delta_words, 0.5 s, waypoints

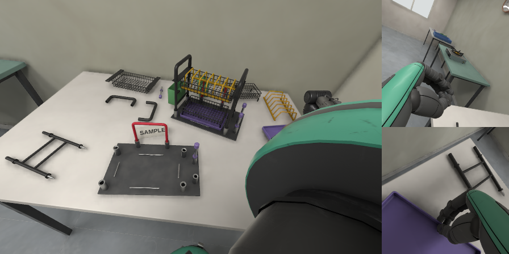R 513 517 439, -4 98 22, 19 22 -96, 0, tips 15 39 124, 23 53 125, 7 52 125, -10 40 61, -20 38 55. L -523 249 75, -20 37 91, 97 19 13, 0, tips 16 -45 121, 24 -54 125, 6 -52 124, -9 -40 58, -21 -37 54. Base. Head -40 40. Camera 555, 5 70 71, 100 -7 0

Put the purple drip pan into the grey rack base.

R left 1 up 17 tipaway 1t502524490i498492497m498488494r500500500l500500501 L right 0t500497499i500501500m500502499r500500500l500500500 B500500500
